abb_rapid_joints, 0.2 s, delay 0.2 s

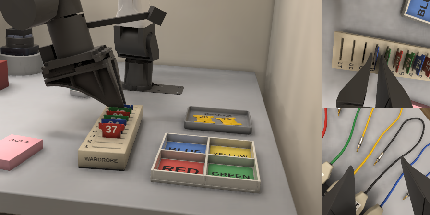R joints -31 -27 141 43 62 96, 319 -318 854, 53 23 -81, 76 -56 34, 75. L joints 13 9 117 58 107 -71, 338 327 792, 1 30 -96, 100 8 3, 14. Camera 949 472 984, -95 -13 -30, -15 99 4
T_ROB_R: MoveAbsJ [-31.3,-26.9,141.1,43.3,61.8,95.7], vmax, fine, tool0;
T_ROB_R: g_MoveTo 75.0;
T_ROB_L: MoveAbsJ [13.1,8.6,117.4,57.6,106.8,-71.4], vmax, fine, tool0;
T_ROB_L: g_MoveTo 13.5;

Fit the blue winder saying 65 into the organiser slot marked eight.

T_ROB_L: MoveAbsJ [13.7,3.3,113.5,68.1,106.8,-70.7], vmax, fine, tool0;
T_ROB_L: g_MoveTo 53.5;
